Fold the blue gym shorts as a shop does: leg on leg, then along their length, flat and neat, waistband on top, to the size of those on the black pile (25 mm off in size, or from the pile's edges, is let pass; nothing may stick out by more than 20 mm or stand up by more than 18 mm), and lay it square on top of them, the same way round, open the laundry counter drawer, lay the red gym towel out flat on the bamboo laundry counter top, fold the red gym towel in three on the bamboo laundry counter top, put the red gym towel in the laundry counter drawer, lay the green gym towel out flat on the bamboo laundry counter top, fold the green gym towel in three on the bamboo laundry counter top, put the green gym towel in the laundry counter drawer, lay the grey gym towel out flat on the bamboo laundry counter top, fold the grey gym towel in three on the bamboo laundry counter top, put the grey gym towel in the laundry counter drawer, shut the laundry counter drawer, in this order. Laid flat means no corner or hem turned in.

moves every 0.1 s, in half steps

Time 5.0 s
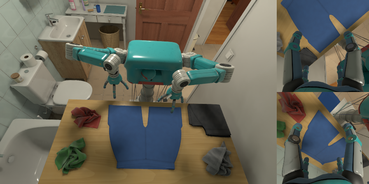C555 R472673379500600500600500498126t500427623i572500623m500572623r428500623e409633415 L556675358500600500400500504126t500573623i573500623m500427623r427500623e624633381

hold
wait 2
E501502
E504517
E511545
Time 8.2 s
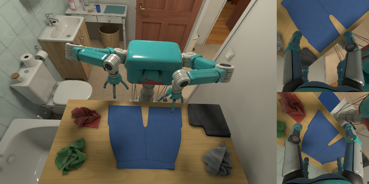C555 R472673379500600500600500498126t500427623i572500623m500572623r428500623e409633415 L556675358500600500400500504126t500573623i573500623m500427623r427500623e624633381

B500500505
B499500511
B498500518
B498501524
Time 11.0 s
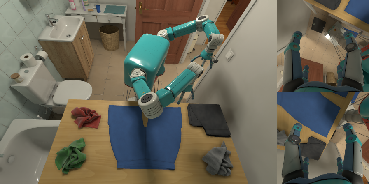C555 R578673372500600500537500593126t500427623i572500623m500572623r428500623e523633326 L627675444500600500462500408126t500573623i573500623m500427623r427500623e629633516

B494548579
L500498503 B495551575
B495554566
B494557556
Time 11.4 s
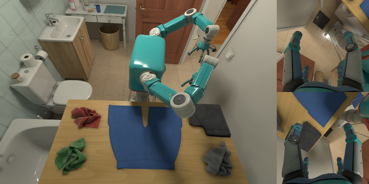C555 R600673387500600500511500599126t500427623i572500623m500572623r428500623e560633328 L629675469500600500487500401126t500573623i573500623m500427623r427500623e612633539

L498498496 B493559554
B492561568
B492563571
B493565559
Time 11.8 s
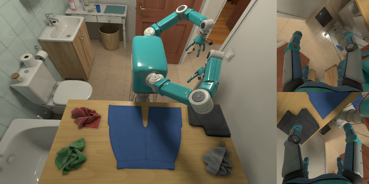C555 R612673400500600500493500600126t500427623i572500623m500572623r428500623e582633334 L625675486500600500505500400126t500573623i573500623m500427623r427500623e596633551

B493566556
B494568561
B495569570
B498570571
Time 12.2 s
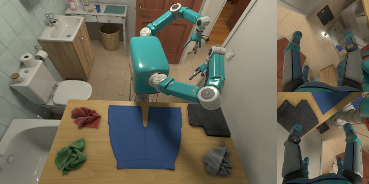C555 R615672407500600500483500599126t500427623i572500623m500572623r428500623e593633339 L620675494500600500516500401126t500573623i573500623m500427623r427500623e585633556

B501571569
B505572553
B508573516
R498498494 L498496494 B500500498
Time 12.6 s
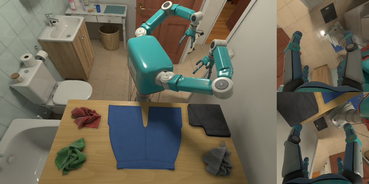C555 R623673423499600499467500594126t500427623i572500623m500572623r428500623e612633352 L614676510499600500532500405126t500573623i573500623m500427623r427500623e568634565

R496498494 L496492494 B501499487
B502499478
hold
hold
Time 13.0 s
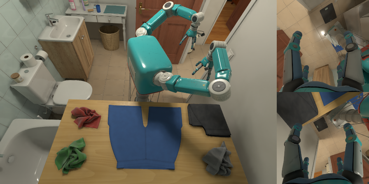C555 R622673420500600500470500596126t500427623i572500623m500572623r428500623e608633349 L615675507500600500528500404126t500573623i573500623m500427623r427500623e571633563

hold
hold
hold
hold
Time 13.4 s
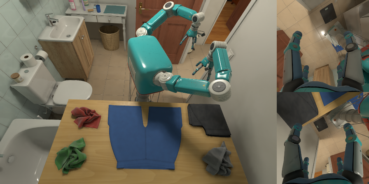C555 R622673420500600500471500596126t500427623i572500623m500572623r428500623e608633349 L615675507500600500528500404126t500573623i573500623m500427623r427500623e572633563

hold
hold
hold
B500500500
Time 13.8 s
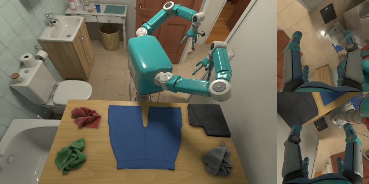C555 R622673420500600500471500596126t500427623i572500623m500572623r428500623e609633350 L616675507500600500528500404126t500573623i573500623m500427623r427500623e572633564

hold
hold
hold
hold
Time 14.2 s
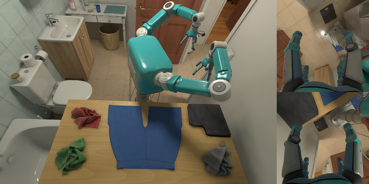C555 R622673420500600500471500596126t500427623i572500623m500572623r428500623e609633350 L616675507500600500528500404126t500573623i573500623m500427623r427500623e572633564

hold
B500500498
B500500495
B501500491
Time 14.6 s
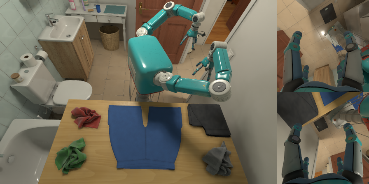C555 R622673420500600500471500596126t500427623i572500623m500572623r428500623e608633349 L616675507500600500528500404126t500573623i573500623m500427623r427500623e573633563

B501500491
B500500501
Li502500499r498500499
R498498502 L496498502i509500496r491500496
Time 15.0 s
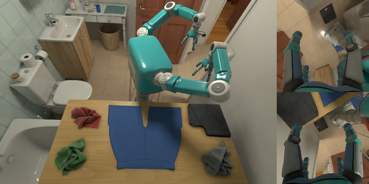C555 R622673418500600500472500596126t500427623i572500623m500572623r428500623e607633348 L617675505500600500526500404126t500573623i573500623m500427623r427500623e574633563

R500498502 L498498502i514500493r486500493
Li516500491r484500491
Li515500489r485500489
Li511500491r489500491
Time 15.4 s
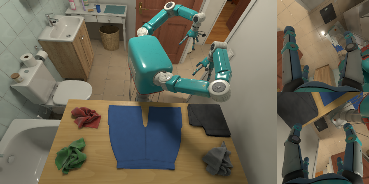C555 R622673419500600500472500596126t500427623i572500623m500572623r428500623e608633349 L617675506499600500527500404126t500573623i589500615m500427623r411500615e573633563

Li507500494r493500494
hold
R498498498 L500498498
Ri503500499r497500499
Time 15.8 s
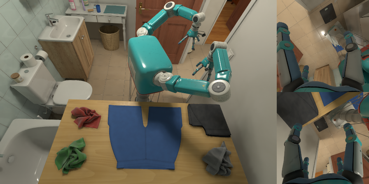C555 R622673419500600500472500596126t500427623i572500623m500572623r428500623e608633349 L616675506500600500527500404126t500573623i596500609m500427623r404500609e573633563

Ri510500495r490500495
Ri517500491r483500491
Ri514500492r486500492
Ri511500493r489500493
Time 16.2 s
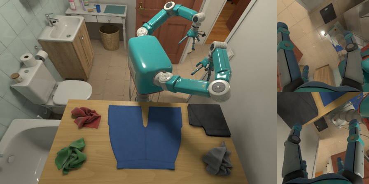C555 R622673419500600500472500596126t500427623i586500616m500572623r414500616e608633349 L616675506500600500527500404126t500573623i596500609m500427623r404500608e573633563

Ri508500494r492500494
Ri507500494r493500494
hold
Ri503500497r497500497
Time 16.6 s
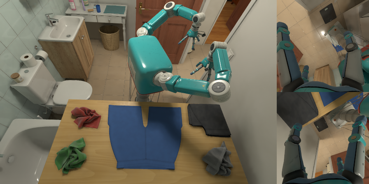C555 R622673419500600500472500596126t500427623i593500611m500572623r407500611e608633349 L616675506500600500527500404126t500573623i596500609m500427623r404500608e573633563

Rr498500498 B500500494
Rr498500498 B500500482
R498498498 B500500465
Rr498500498 L498496496 B500499450
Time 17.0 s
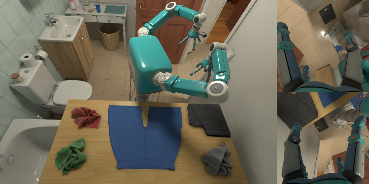C555 R620673415500600500476500597126t500427623i593500612m500572623r408500612e602633346 L618675502500600500523500403126t500573623i596500609m500427623r404500608e578633562

R498498496r496500496 B500498440
L502498498 B500496433
B500494430
B500492432
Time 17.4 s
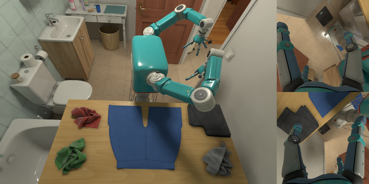C555 R610673399500600500496500600126t500427623i593500612m500572623r408500612e579633335 L625675485500600500503500400126t500573623i596500609m500427623r404500608e598633551

L500498500 B500489439
B500487446
B499485458
B499483471
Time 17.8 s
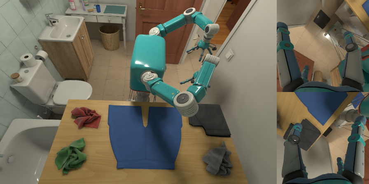C555 R600673388500600500512500599126t500427623i593500612m500572623r408500612e559633329 L630675470500600501487500401126t500573623i596500609m500427623r404500608e613633539

B499482483
hold
R498496501
hold
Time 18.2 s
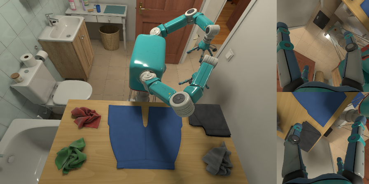C555 R598673386500600500514500599126t500427623i593500612m500572623r408500612e556633329 L629675468500600500484500401126t500573623i596500609m500427623r404500608e614633538

hold
L498498501
hold
hold
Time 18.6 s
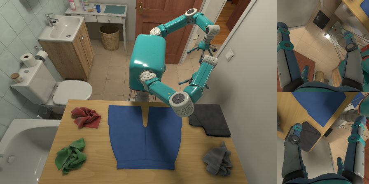C555 R598673386500600500515500599126t500427623i593500612m500572623r408500612e555633329 L629675467500600500484500401126t500573623i596500609m500427623r404500608e614633538

hold
hold
B498500502
B490500513
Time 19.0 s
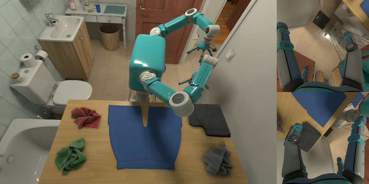C555 R597673386499600500515500599126t500427623i593500612m500572623r408500612e554633329 L629675467499600500484500401126t500573623i596500609m500427623r404500608e614633537

B480499533
R494496505 B469499546
L495498504 B461502547
B457503557
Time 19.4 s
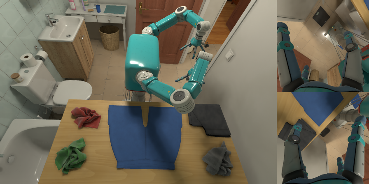C555 R592673395499600500503500600126t500427623i593500612m500572623r408500612e556633333 L614675479500600500495500400126t500573623i596500609m500427623r404500608e591633547

B457503564
B464505561
L505500503 B475506552
B487506539
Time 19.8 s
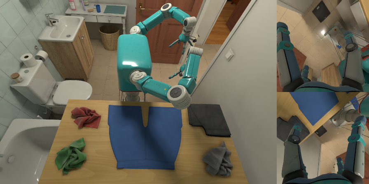C555 R583673404500600500491500600126t500427623i593500612m500572623r408500612e555633338 L594675491500600500507500400126t500573623i596500609m500427623r404500608e564634555

L504498499 B497506519
R502498500 L505498497 B500507490
R499498496 B500507465
B500506446
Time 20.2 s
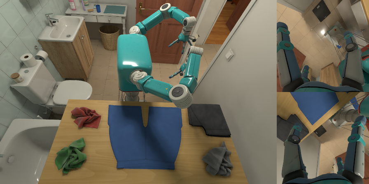C555 R582673404499600500493500600126t500427623i593500612m500572623r408500612e553633338 L595675490499600500506500400126t500573623i596500609m500427623r404500608e565634555

R493496497 L493496497 B500504438
B500502434
B501502434
B502500442
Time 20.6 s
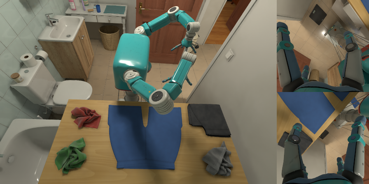C555 R569673390500600500511500599126t500427623i593500612m500572623r408500612e529633331 L598675472500600500487500401126t500573623i596500609m500427623r404500608e581634541

B501497456
B501496471
B501494487
R499498503 L499496503
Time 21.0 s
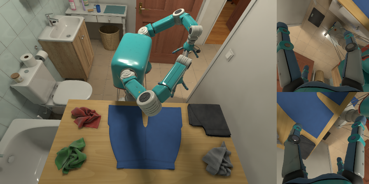C555 R563673384500600500520500598126t500427623i593500612m500572623r408500612e517633329 L599675463500600501478500402126t500573623i596500609m500427623r404500608e588634534

L496496505 B501493498
B500493497
B500493496
B500493493
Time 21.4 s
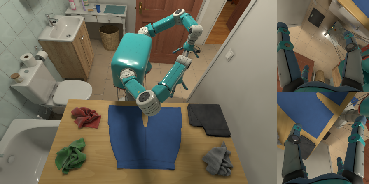C555 R562673384500600500521500598126t500427623i593500612m500572623r408500612e516633329 L599675463500600500477500403126t500573623i596500609m500427623r404500608e589633534

B500493491
B501492489
B501492488
B501491489
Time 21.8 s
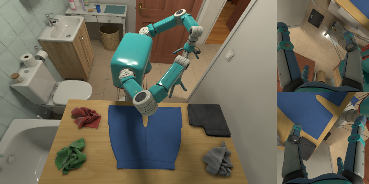C555 R560673382500600500524500597126t500427623i593500612m500572623r408500612e512633329 L599675460500600500475500403126t500573623i596500609m500427623r404500608e591633532

B501491486
B501490485
B501490484
B502489483
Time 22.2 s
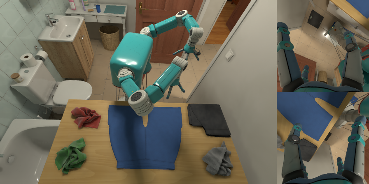C555 R557673381500600500528500596126t500427623i593500612m500572623r408500612e507633329 L599675457500600500471500404126t500573623i596500609m500427623r404500608e594633528

B502489482
B502488483
B503487482
B503486481
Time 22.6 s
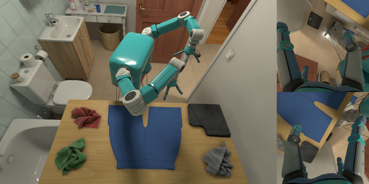C555 R552673378500600500533500594126t500427623i593500612m500572623r408500612e500633329 L599675452500600500466500406126t500573623i596500609m500427623r404500608e598633523

B503486483
B503485481
B503484482
B503484483
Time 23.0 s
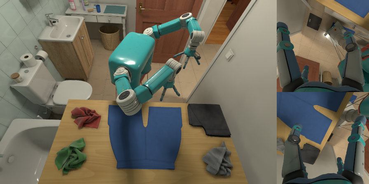C555 R548673376500600500538500593126t500427623i593500612m500572623r408500612e493633330 L598675447500600500461500408126t500573623i596500609m500427623r404500608e600633519

B504483482
R497496500 L497496500 B504482483
B504481487
B503481487
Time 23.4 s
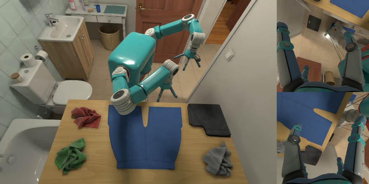C555 R544673373500600500543500590126t500427623i593500612m500572623r408500612e486633331 L598675442500600501456500410126t500573623i596500609m500427623r404500608e604633513

B503480488
B503480486
B503479488
B503479489
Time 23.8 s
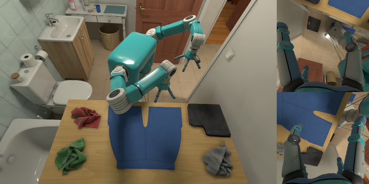C555 R541673372500600500546500589126t500427623i593500612m500572623r408500612e482633332 L597675439500600500453500412126t500573623i596500609m500427623r404500608e606633510

B503478490
B503478493
L497498500 B503477494
B503477495
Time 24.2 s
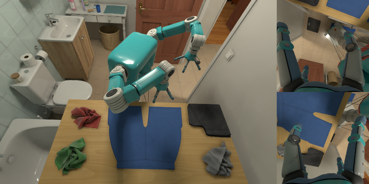C555 R539673371500600500548500588126t500427623i593500612m500572623r408500612e479633332 L597675436500600500451500413126t500573623i596500609m500427623r404500608e607633507

B503477497
hold
hold
hold
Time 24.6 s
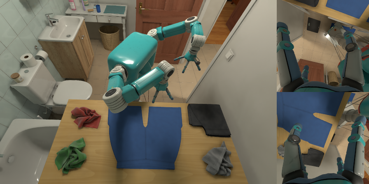C555 R538673371500600500549500587126t500427623i593500612m500572623r408500612e478633332 L597675436500600500450500413126t500573623i596500609m500427623r404500608e608633506

hold
B500500500
hold
hold
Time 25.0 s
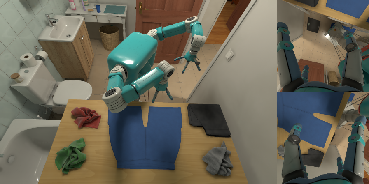C555 R538673371500600500549500587126t500427623i593500612m500572623r408500612e477633333 L596675436500600501450500414126t500573623i596500609m500427623r404500608e607634506

hold
hold
hold
hold
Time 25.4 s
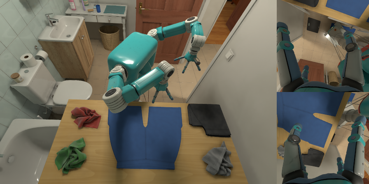C555 R538673371500600500549500587126t500427623i593500612m500572623r408500612e478633333 L597675435500600501450500414126t500573623i596500609m500427623r404500608e608633506

hold
hold
hold
B500500500
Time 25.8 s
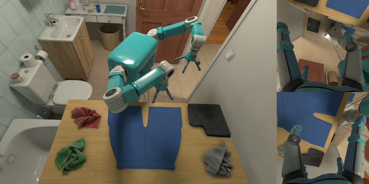C555 R539673371500600500549500587126t500427623i593500612m500572623r408500612e478633332 L597675436500600500450500413126t500573623i596500609m500427623r404500608e608633506

hold
hold
hold
hold
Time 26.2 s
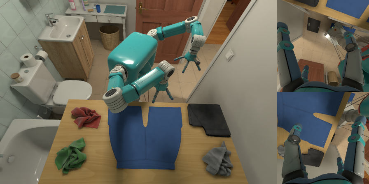C555 R538673371500600500549500587126t500427623i593500612m500572623r408500612e478633332 L597675436500600500450500413126t500573623i596500609m500427623r404500608e608633506

R501500490500504500500t500509500m500492500 L498502493500492500500t500491500m500509500
R504504479500508500500t500512500m500488500 L497506486500484500500t500488500m500512500
R505506472500510500500t500511500m500489500 L495510482500482500500t500489500m500511500
R505508472500512500500t500509499m500490499 L497512480499480501500t500491499m500510499
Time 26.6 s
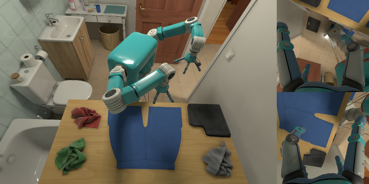C555 R539674367500600500553500585110t500438623i593500612m500562624r408500612e477635332 L596677433500600501458500409110t500562623i596500609m500438624r404500608e607634504

R508508471500512500500t500507500m500490500 L498512482499478501500t500493500m500511500
R509510470499512499500t500506500m500489500 L498514482500478500500t500494500m500511500
R509512467500514500500t500505500m500488500 L495516479499476499500t500495500m500512500
R507514466500514500500t500506500m500489500 L496518477497474500500t500494500m500512500
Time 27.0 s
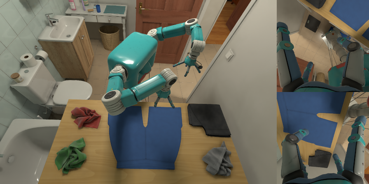C555 R542677360499600500561500579091t500446623i593500611m500550623r408500612e476637331 L596680428499600500475499403090t500554623i596500609m500450623r404500608e607635500

R507516466499514499500t500507500m500489500 L496518477499474501500t500493500m500512500
R509518464499514499500t500508500m500488500 L496520477499472501500t500492500m500512500
R510518463500516500500t500508500m500488500 L496522477500472500500t500492500m500511500
R512522461500516500500t500507500m500495500 L498524476500472500500t500492500m500505500
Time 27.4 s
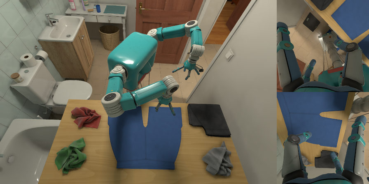C555 R544681352500600500570500572069t500455623i593500611m500537624r408500612e476639329 L596686423499600499495499400068t500545623i596500609m500464623r404500608e606636496

R510524460500516500500t500510500m500495500 L496526475497472500500t500490500m500505500
R510524460500516500500t500509500m500499500 L496528475497470500500t500494500m500502500
R510526460500516500500t500510498i502500498m500483495r497500497 L496528475499468501500t500490498i498500502m500518495r502500502
R511530459499516499500t500503500i503500497m500498500r496500496 L496530475499468501500t500497500i501500500m500501500r499500500
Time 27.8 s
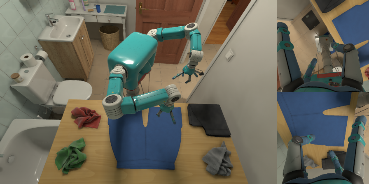C555 R547687343500600501578500563052t500466623i593500611m500531623r408500612e476642328 L595692417499600497519498402052t500536623i596500609m500470623r404500609e605639491

R511530459499518499500t500509498i503500498m500488497r496500497 L496532475500470500500t500490498i499500501m500511497r501500501
R511532459500518500500t500501501m500506502 L498532473500470500500t500499501i501500499m500493502r500500499
R511532459500516500500i503500497e508508497 L498532473497468500500
R513534457499516499500i502500498r498500498 L498534473497468500500r498500498
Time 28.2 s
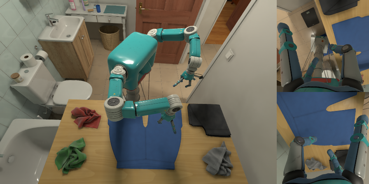C555 R550695334500600501585500552045t500470623i595500610m500528623r405500610e477645327 L595700411499600497541497409045t500531623i595500610m500472623r406500611e604642485

R513534457499518499500 L496534475499468501500
R510536457500518500500 L496536475499468501500
R510536457500518500500 L498536473497468500500
R511536459500518500500 L498536473499468499500r497500497
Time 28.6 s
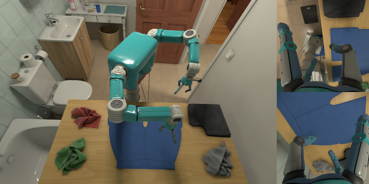C555 R553703324500600501592500540049t500469623i596500609m500531623r404500609e480648326 L595708405499600495562497422049t500532623i595500610m500469623r406500611e602646480

R511536459499516499500 L496536475500468500500r497500497
R511538459499516499500 L498536476499468501500
R512538461500516500500 L498538476497470503500
R512540461500516500500 L498540476499470501500
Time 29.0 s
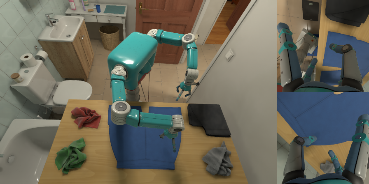C555 R556712315500600501596500528049t500469623i596500609m500531623r404500609e484653325 L594717400499600494579497439049t500532623i595500610m500469623r406500611e600651474

R510542460500514500500 L496540477499470501500
R510544463499514499500 L496540477499472501500
R510546466499514499500e524520501 L498540479499472501500
R510546466500514500500 L499540480499472501500
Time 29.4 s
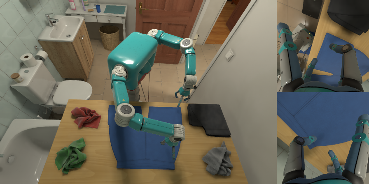C555 R559723306500600500599500517049t500469623i596500609m500531623r404500609e489658325 L594727394499600494591498458049t500532623i595500610m500469623r406500611e597657469

R510544466500514500500 L499540480499474501500
R509546467500512500500 L498542482497476500500
R508546469499512499500 L498540482497476500500
R508544471497512500500 L498538482499476501500
